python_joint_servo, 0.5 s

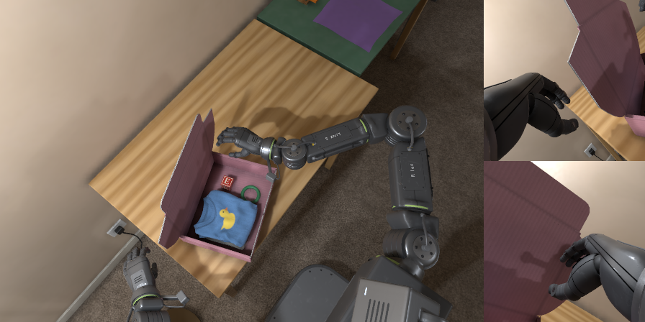R joints 105 61 -108 118 6 -35 106, 606 -161 214, 63 37 -68, 72 6 69, 39, tips 12 13 104, 17 65 105, 3 65 105, -11 66 102, -24 68 92. L joints 126 65 -122 115 69 -29 48, 565 200 206, 34 -27 -90, -85 31 -41, 27, tips 13 -20 104, 18 -59 105, 3 -59 105, -11 -60 102, -23 -60 92. Torso joints 564. Base. Camera 275 125 1116, 27 -29 -92, -78 -62 -4
right.servo_j([1.840, 1.064, -1.887, 2.056, 0.113, -0.616, 1.850])
right.gripper.move(0.039)
right.move_thumb(0.012, 0.013, 0.104)
right.move_index(0.017, 0.065, 0.105)
right.move_middle(0.003, 0.065, 0.105)
right.move_ring(-0.011, 0.066, 0.102)
right.move_little(-0.024, 0.068, 0.092)
left.servo_j([2.204, 1.137, -2.129, 2.015, 1.205, -0.505, 0.843])
left.gripper.move(0.027)
left.move_thumb(0.013, -0.020, 0.104)
left.move_index(0.018, -0.059, 0.105)
left.move_middle(0.003, -0.059, 0.105)
left.move_ring(-0.011, -0.060, 0.102)
left.move_little(-0.023, -0.060, 0.092)
torso.move(0.564)
base.move(0.000, 0.000, 0.000)

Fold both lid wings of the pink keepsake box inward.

right.servo_j([1.696, 1.154, -1.761, 1.968, 0.094, -0.495, 2.100])
left.servo_j([2.054, 1.212, -1.984, 2.126, 0.831, -0.612, 1.488])
left.gripper.move(0.035)
left.move_thumb(0.013, -0.016, 0.104)
left.move_index(0.018, -0.063, 0.105)
left.move_middle(0.003, -0.063, 0.105)
left.move_ring(-0.011, -0.064, 0.102)
left.move_little(-0.023, -0.065, 0.092)
